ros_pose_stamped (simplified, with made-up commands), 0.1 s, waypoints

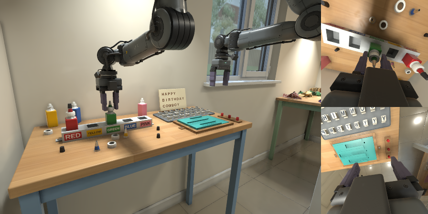R 219 -250 205, 0 0 -100, 0 -100 0, 94. L 330 304 111, 0 0 -100, -11 99 0, 40. Base. Camera -357 476 269, 83 -51 -22, -52 -85 2
right_pose: {position: {x: 0.2192, y: -0.2498, z: 0.2051}, orientation: {x: -1.000, y: 0.000, z: 0.000, w: 0.000}}
right_gripper: {position: 0.0940}
left_pose: {position: {x: 0.3300, y: 0.3042, z: 0.1110}, orientation: {x: -0.055, y: 0.998, z: 0.001, w: 0.001}}
left_gripper: {position: 0.0400}
base: {forward: 0.0000, left: 0.0000, turn_left: 0.000}

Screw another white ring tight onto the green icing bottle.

right_pose: {position: {x: 0.2200, y: -0.2493, z: 0.2052}, orientation: {x: -1.000, y: 0.000, z: 0.000, w: 0.000}}
left_pose: {position: {x: 0.3305, y: 0.3039, z: 0.1109}, orientation: {x: -0.054, y: 0.999, z: 0.001, w: 0.001}}
left_gripper: {position: 0.0239}
base: {forward: -0.0001, left: 0.0000, turn_left: 0.000}
